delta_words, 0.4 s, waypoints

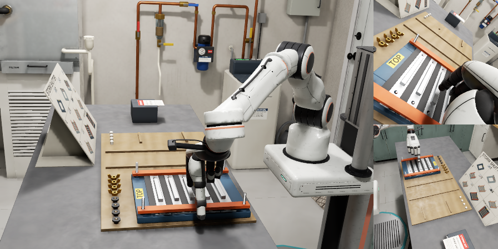R 54 572 1027, -1 100 1, -17 -2 99, 99, tips 21 -15 175, 21 148 176, 8 62 106, -14 57 93, -30 56 85. Base. Camera 645, 2 34 94, 100 -5 0

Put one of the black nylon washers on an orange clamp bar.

R left 29 up 8 near 6 ccw 8 close 28t500518501i500475502m501500499r500499499l500500500 B500500500
